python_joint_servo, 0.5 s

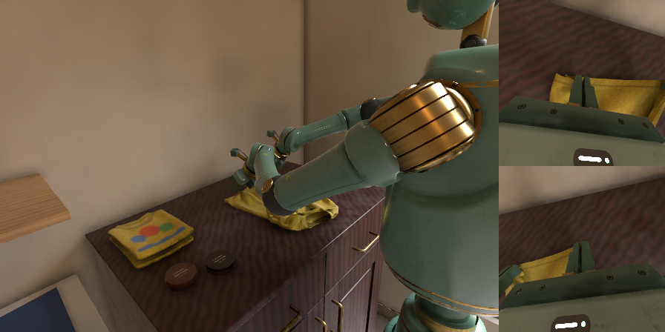R joints 78 17 -95 64 53 -57 -97, 690 -107 65, 70 3 -71, 5 -100 0, 3. L joints 55 2 -52 60 31 -75 -112, 669 54 44, 67 -1 -74, -1 -100 0, 3. Torso joints 404. Base. Camera -73 672 487, 69 -64 -35, -70 -72 -6
right.servo_j([1.362, 0.291, -1.662, 1.112, 0.924, -0.996, -1.695])
right.gripper.move(0.003)
left.servo_j([0.960, 0.042, -0.903, 1.041, 0.534, -1.301, -1.963])
left.gripper.move(0.003)
torso.move(0.404)
base.move(0.000, 0.000, 0.000)

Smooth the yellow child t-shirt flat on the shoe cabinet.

right.servo_j([1.384, 0.325, -1.653, 1.189, 0.944, -1.052, -1.666])
right.gripper.move(0.005)
left.servo_j([0.943, 0.155, -0.846, 1.213, 0.596, -1.361, -2.023])
left.gripper.move(0.005)
